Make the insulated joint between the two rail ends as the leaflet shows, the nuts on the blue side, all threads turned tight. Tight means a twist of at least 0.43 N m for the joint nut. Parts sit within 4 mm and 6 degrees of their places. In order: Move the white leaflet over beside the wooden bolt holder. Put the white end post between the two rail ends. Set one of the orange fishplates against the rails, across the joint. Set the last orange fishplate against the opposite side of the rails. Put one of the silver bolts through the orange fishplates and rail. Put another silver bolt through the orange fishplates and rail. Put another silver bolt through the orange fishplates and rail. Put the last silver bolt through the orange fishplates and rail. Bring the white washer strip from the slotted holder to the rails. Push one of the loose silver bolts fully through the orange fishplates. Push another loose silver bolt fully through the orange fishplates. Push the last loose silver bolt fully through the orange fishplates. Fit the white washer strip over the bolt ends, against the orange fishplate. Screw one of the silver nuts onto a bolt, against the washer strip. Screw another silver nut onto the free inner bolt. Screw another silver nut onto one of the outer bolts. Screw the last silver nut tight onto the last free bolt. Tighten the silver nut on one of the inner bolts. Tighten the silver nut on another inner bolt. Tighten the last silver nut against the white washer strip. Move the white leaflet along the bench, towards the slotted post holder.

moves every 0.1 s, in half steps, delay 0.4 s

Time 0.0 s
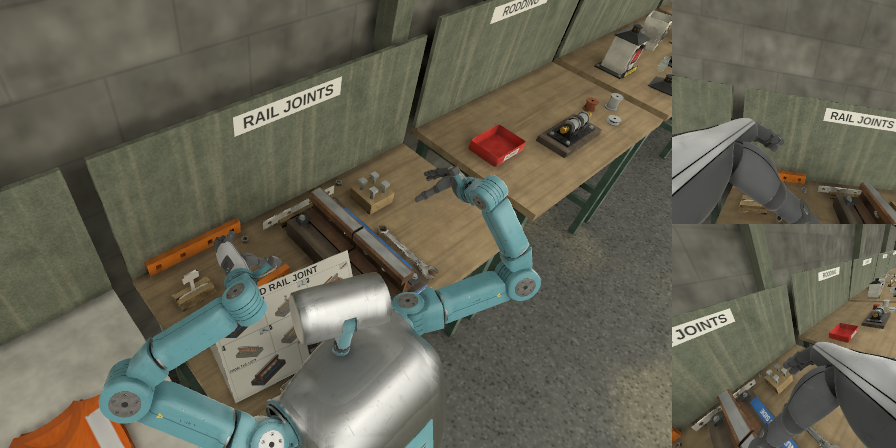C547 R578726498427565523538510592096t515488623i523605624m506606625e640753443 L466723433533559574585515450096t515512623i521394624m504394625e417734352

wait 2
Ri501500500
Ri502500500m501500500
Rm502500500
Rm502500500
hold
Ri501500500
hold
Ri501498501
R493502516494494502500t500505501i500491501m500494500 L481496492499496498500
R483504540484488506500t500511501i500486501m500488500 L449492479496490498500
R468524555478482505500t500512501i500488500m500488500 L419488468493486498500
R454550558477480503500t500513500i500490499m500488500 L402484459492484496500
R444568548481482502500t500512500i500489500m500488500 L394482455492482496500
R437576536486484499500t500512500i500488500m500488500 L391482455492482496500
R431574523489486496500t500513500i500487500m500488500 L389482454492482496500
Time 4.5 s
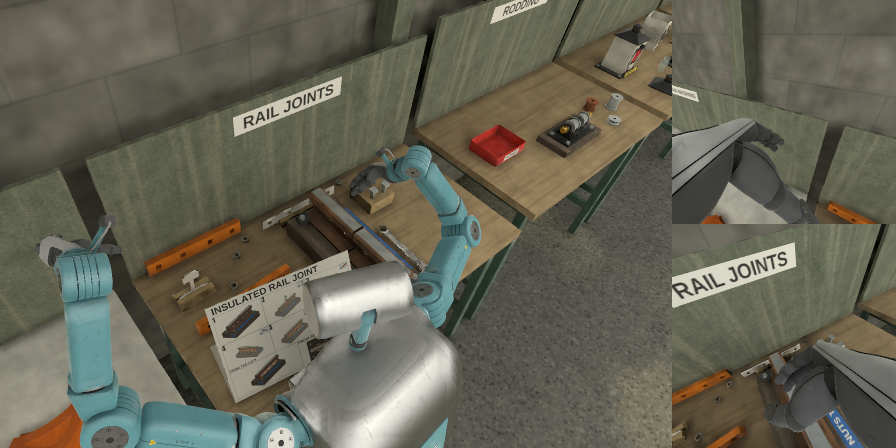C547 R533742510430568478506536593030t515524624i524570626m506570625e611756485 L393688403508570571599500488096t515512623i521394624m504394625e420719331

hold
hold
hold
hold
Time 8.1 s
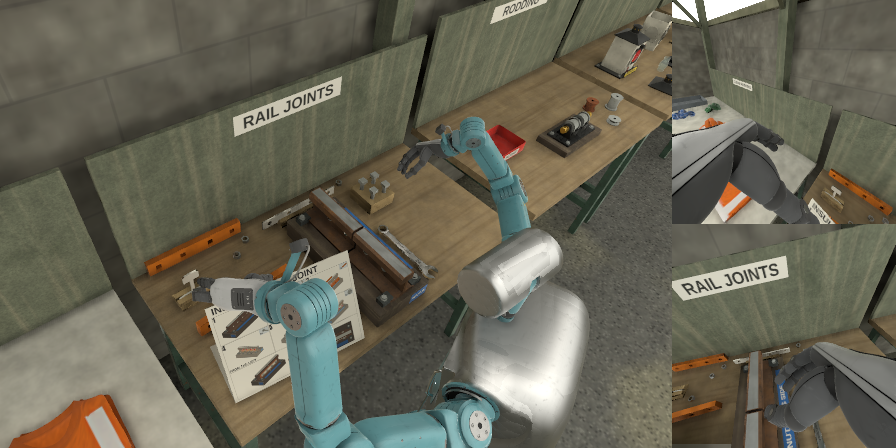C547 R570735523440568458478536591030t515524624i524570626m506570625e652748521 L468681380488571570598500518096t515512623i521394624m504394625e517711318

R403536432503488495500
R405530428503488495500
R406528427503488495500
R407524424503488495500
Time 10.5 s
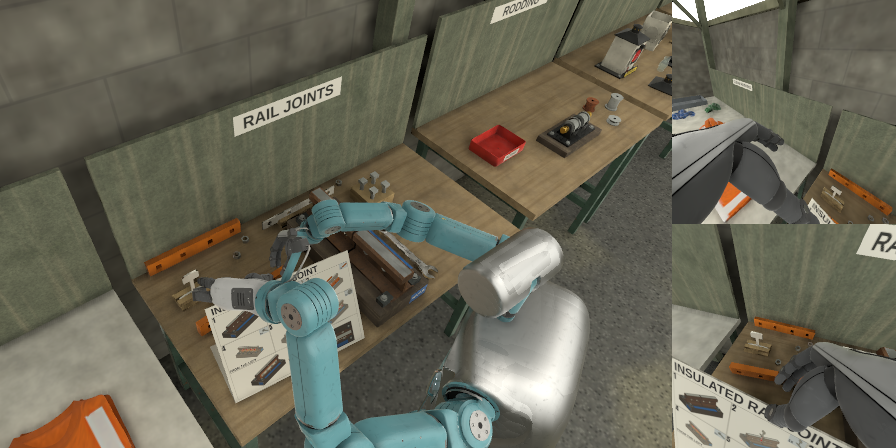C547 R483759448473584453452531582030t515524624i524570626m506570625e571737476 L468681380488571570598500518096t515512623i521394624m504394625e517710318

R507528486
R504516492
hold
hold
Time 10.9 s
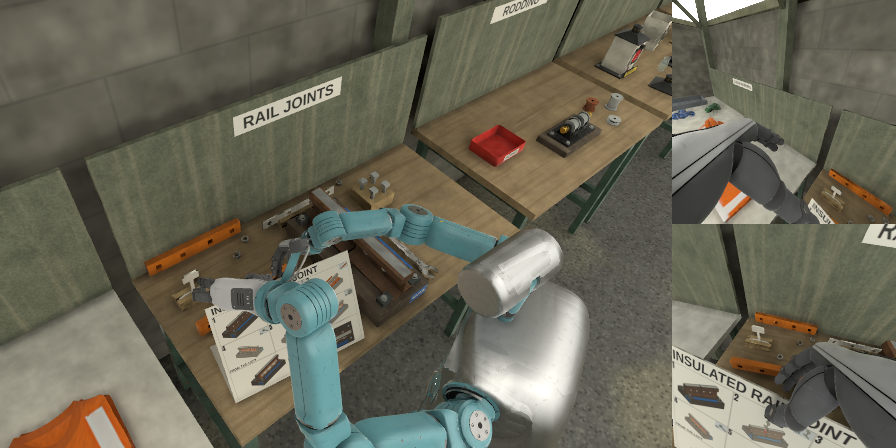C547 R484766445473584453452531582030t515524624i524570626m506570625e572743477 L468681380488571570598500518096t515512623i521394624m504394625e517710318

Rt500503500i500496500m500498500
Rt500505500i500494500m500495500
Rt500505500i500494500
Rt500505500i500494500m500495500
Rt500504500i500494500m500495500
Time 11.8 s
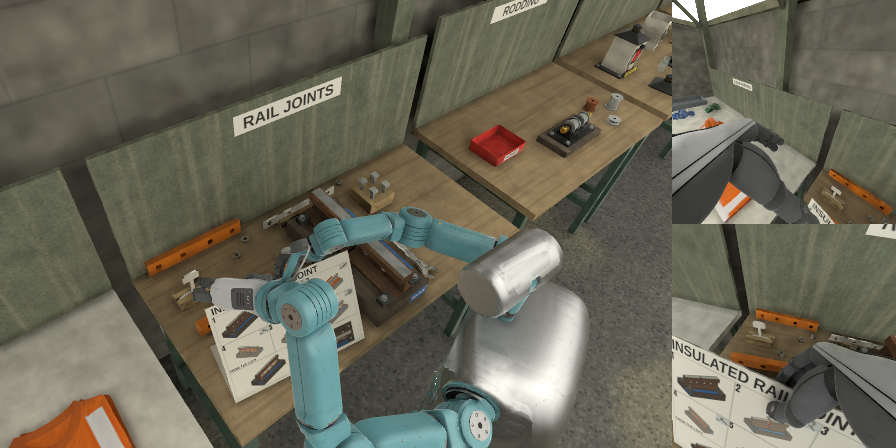C547 R485770443473584453452531582019t515530624i524563626m506565625e572745478 L468681380488571570598500518096t515512623i521394624m504394625e517710318

Rt500504500m500495500
Rt499504500i500497500m500495500
Rt499500500i500499500m500495500
R502500499t500506498i499496498m500498498
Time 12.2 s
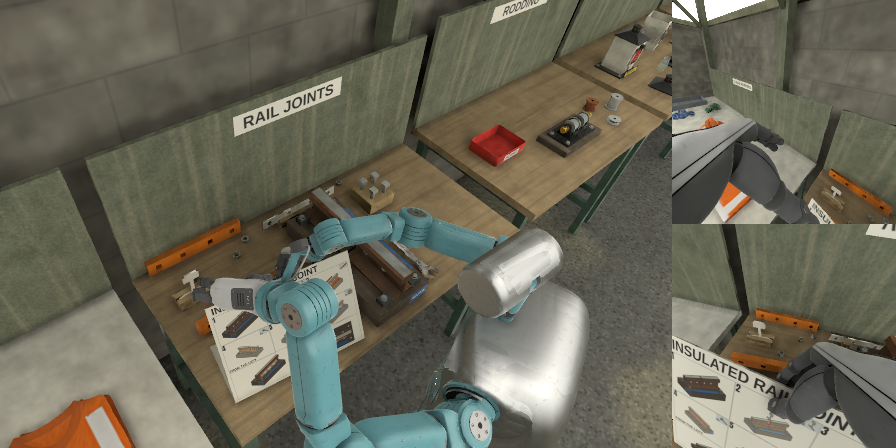C547 R485770443473584453452531582008t516534624i524556626m506559625e572745478 L468681380488571570598500518096t515512623i521394624m504394625e517710318

Rt502519492i497489495m500493495
Rt504531485i495484492m499488492
Rt504533483i495482491m499487492
Rt504531484i496481491
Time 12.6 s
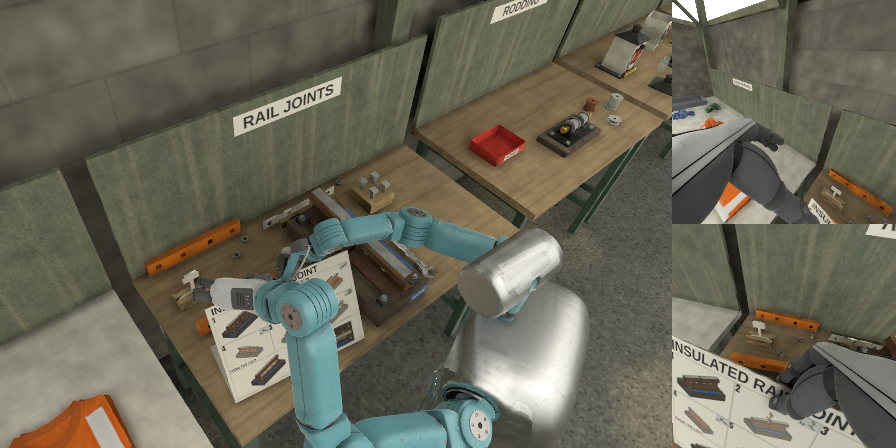C547 R485770443473584453452531582001t515537625i524553626m506553625e572745478 L468681380488571570598500518096t515512623i521394624m504394625e517710318

Ri500480491
Ri497481491
hold
hold
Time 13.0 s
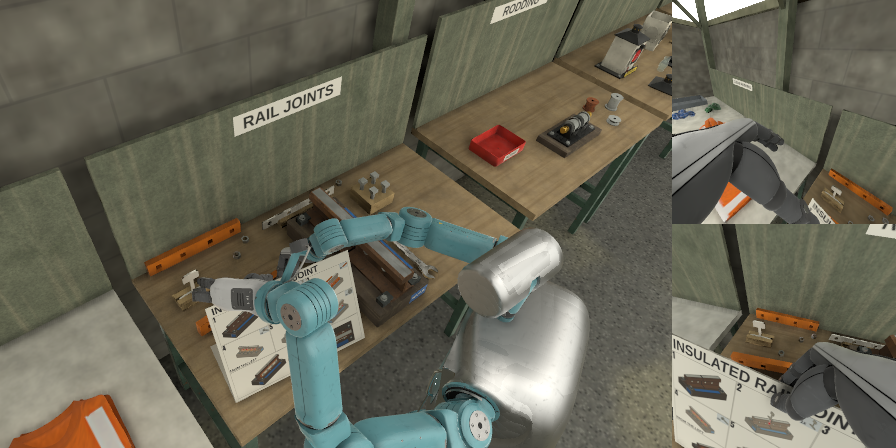C547 R485770443473584453452531582000t515540623i519553625m505552624e572745478 L468681380488571570598500518096t515512623i521394624m504394625e517710318

R509492485505498503500
R517484473511498507500
R522480467515500509500
R522480467515500509500t501530484m501488493
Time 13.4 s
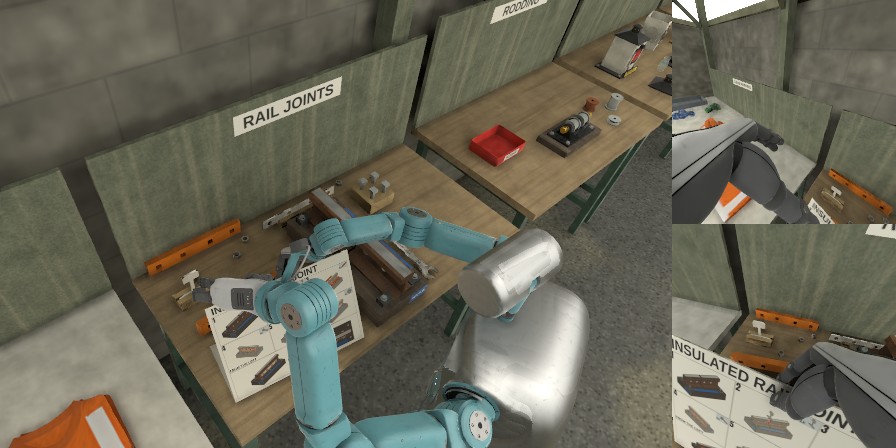C547 R485770443473584453452531582000t517540623i524552626m504551624e572745478 L468681380488571570598500518096t515512623i521394624m504394625e517710318

R520480465515500509500
R520480465513500510500e496482493
R519476469512500508500e498470494
R515470477509500505500m496489494e501458494
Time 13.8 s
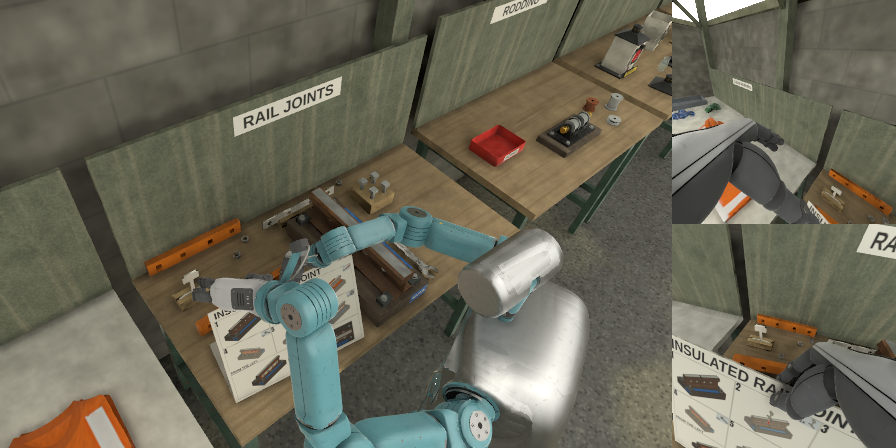C547 R488767438470586460450522584000t517540623i524552626m504551624e572744477 L468681380488571570598500518096t515512623i521394624m504394625e517710318

R508462488e502452496
R503458495e506448498
R501456502500500500500m503487492e507452499
R502450506e511448501
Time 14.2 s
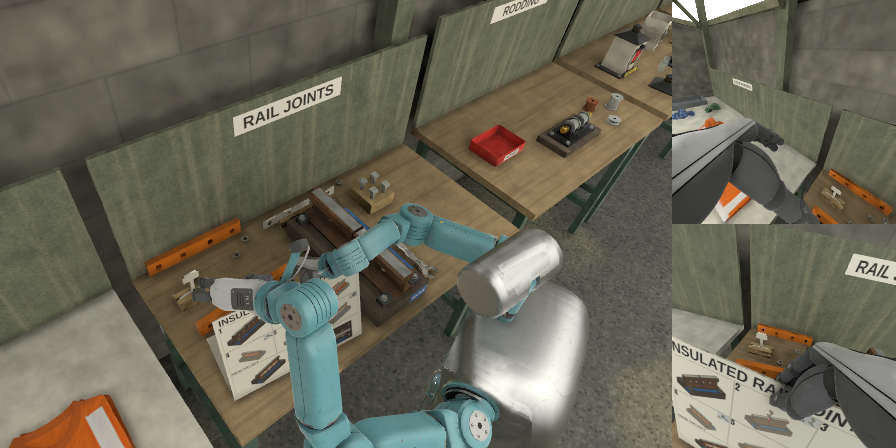C547 R492763431464588468449511586000t517540623i524552625m508551624e571741476 L468681380488571570598500518096t515512623i521394624m504394625e517711318

R505448512498498501500e512462508
R509438521498498504500e517466517
R516432536498498507500
R522422549496496511500
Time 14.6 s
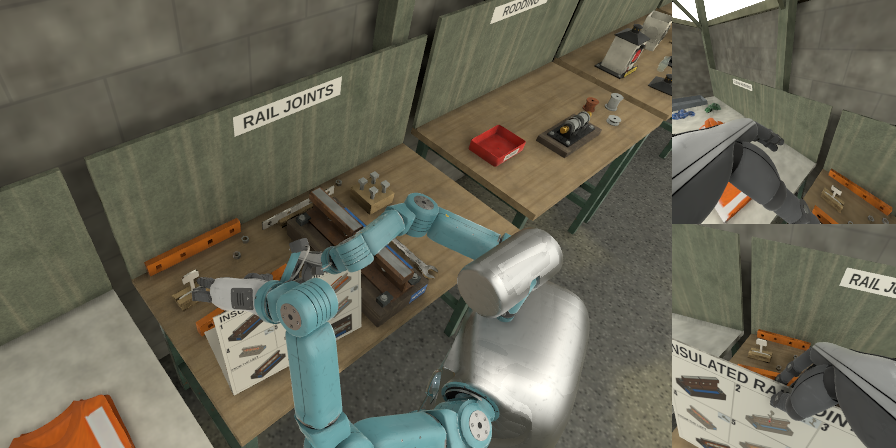C547 R493754430464588469449509586000t515540623i524551625m502551624e572730475 L468681380488571570598500518096t515512623i521394624m504394625e517710318

R529420564495496512500
R535416577493496514500
R540418586493498514500
R542424589493498514500e558484564
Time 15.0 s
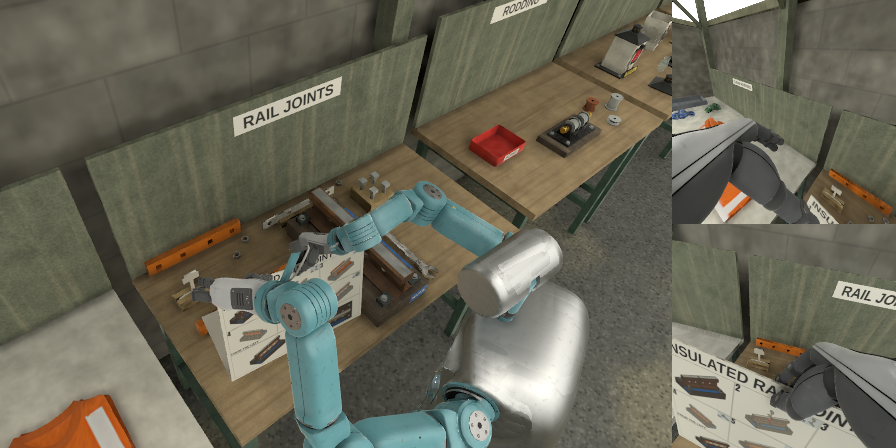C547 R495740436461586467448508585000t515540623i524551625m503551624e575722478 L468681380488571570598500518096t515512623i521394624m504394625e517710318

R546428591495500512500e561490561
R549432594495500512500t501531484i494481490m502488493e563494557
R550436596493502511500e563496552
R553440596493504511500e565498548
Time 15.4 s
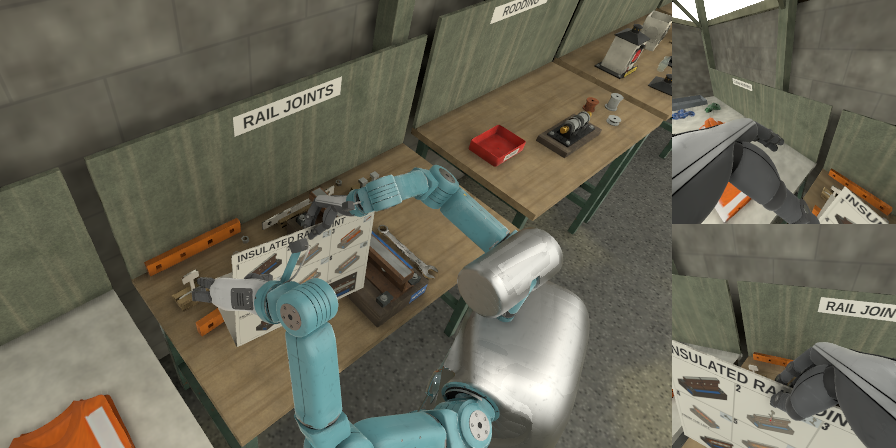C547 R502723452453580463445507583000t515540623i524551625m503551624e585719491 L468681380488571570598500518096t515512623i521394624m504394625e517711318

R554442598493506511500m497491496
R557446598495508509500
R558452600495510507500
R555458592495510507500t501530484m499488494
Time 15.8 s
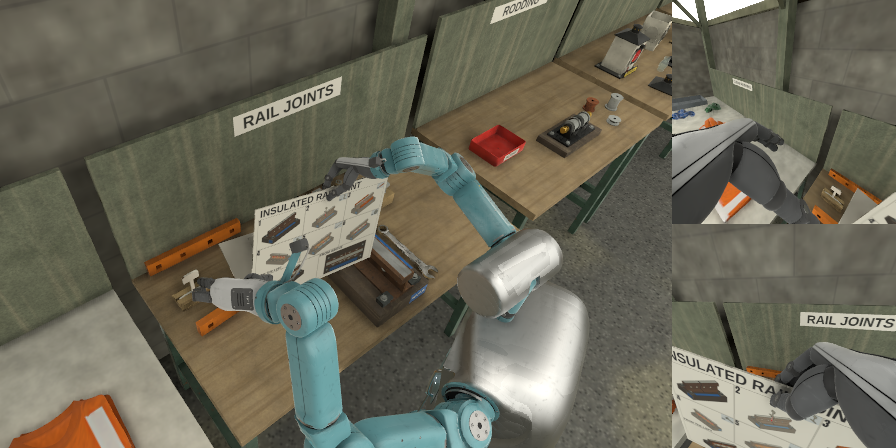C547 R513709472446574459445506583000t516540623i524551625m509552624e598718503 L468681380488571570598500518096t515512623i521394624m504394625e517711319

R537474558
R515490521498502501500
hold
hold
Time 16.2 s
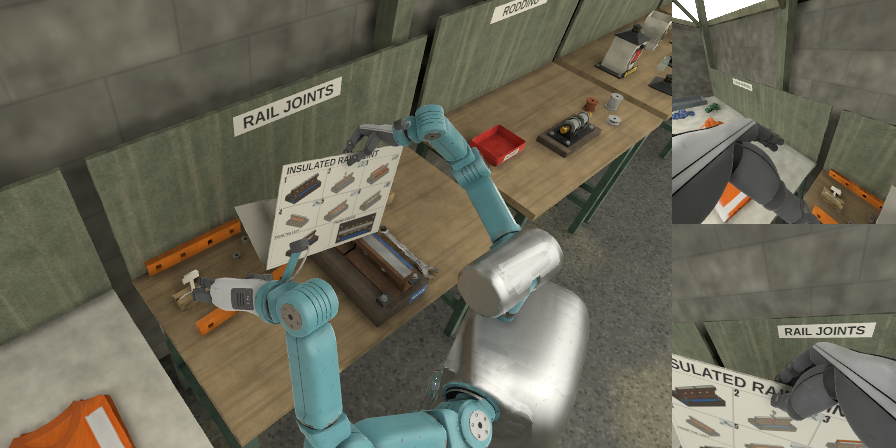C547 R525698493440569460450506586000t515540623i524551625m506553625e611718511 L468681380488571570598500518096t515512623i521394624m504394625e517710318

R500498497
hold
Rt504530485
R499498498
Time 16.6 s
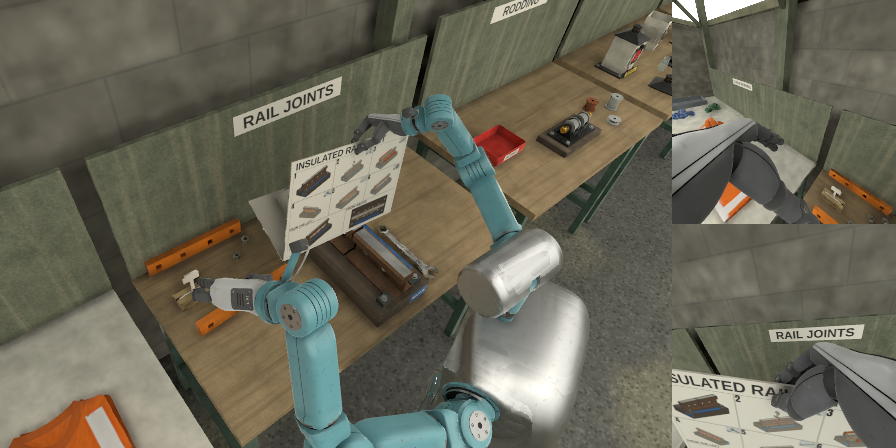C547 R528696498438568460451507587000t514540623i524551625m509553625e615718513 L468681380488571570598500518096t515512623i521394624m504394625e517710318

hold
hold
R502498499
Rt505530485m496486492
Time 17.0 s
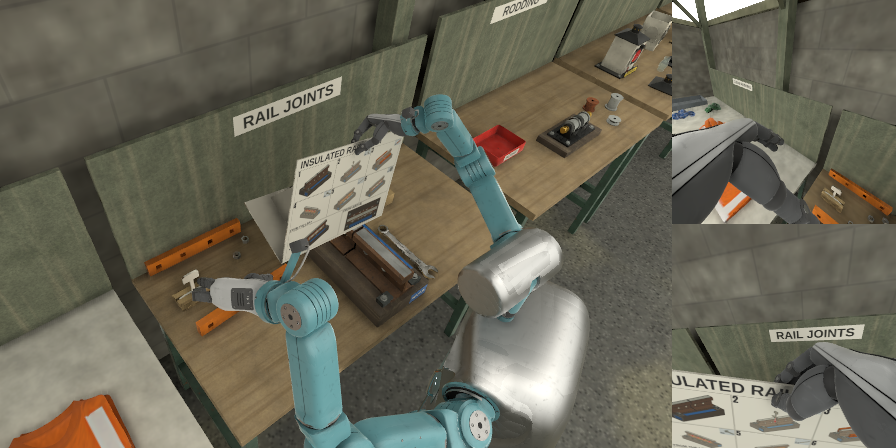C547 R528696498438568460451506587000t514540623i524550625m509553625e615718513 L468681380488571570598500518096t515512623i521394624m504394625e517710318

R516490523500504503500
R541476562497510505500
R563468593495516504500e551494515
R571472602494518502500e555492514
